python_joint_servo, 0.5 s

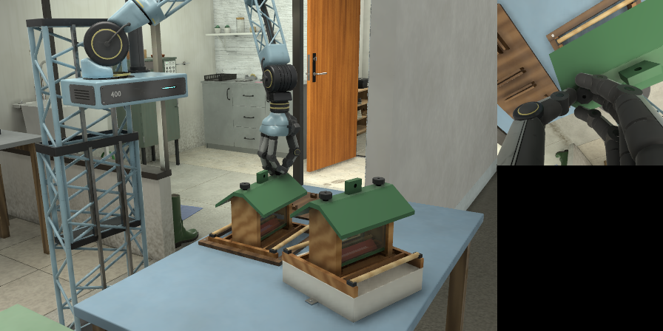R joints -59 52 -34 119 62 29 91, 528 282 200, 0 -1 -100, -39 -92 1, 21, tips 0 -17 175, 30 1 172, 0 28 179, -30 1 172. Torso joints 737. Base. Camera 1483 -933 609, -65 72 -25, 75 66 -3
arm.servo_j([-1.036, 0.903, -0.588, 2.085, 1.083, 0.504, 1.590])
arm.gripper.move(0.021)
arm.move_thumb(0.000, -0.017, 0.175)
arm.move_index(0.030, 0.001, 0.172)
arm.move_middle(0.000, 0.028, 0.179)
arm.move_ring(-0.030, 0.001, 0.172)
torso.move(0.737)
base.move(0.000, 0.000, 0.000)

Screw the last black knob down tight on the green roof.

arm.servo_j([-1.068, 0.928, -0.638, 2.089, 1.178, 0.543, 1.876])
arm.gripper.move(0.006)
arm.move_thumb(0.000, 0.009, 0.163)
arm.move_index(0.030, 0.000, 0.172)
arm.move_middle(0.000, -0.006, 0.167)
